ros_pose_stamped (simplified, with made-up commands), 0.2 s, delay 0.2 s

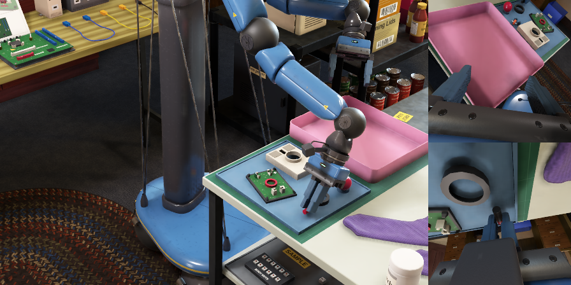R 534 -434 36, -18 -49 -86, 94 -35 1, 11. L 431 60 133, 25 -74 -62, -91 -41 13, 94. Base. Camera 1014 -1709 1093, -42 72 -55, 86 51 0
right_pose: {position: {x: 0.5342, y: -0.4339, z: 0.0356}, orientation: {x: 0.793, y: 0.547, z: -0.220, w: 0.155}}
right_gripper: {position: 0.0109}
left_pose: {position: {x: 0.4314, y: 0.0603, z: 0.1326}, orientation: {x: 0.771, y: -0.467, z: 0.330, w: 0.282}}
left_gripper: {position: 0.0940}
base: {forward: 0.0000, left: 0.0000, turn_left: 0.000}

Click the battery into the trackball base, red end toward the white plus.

right_pose: {position: {x: 0.5233, y: -0.4287, z: 0.0572}, orientation: {x: 0.856, y: 0.441, z: -0.240, w: 0.123}}
right_gripper: {position: 0.0004}
left_pose: {position: {x: 0.4310, y: 0.0604, z: 0.1328}, orientation: {x: 0.771, y: -0.467, z: 0.330, w: 0.281}}
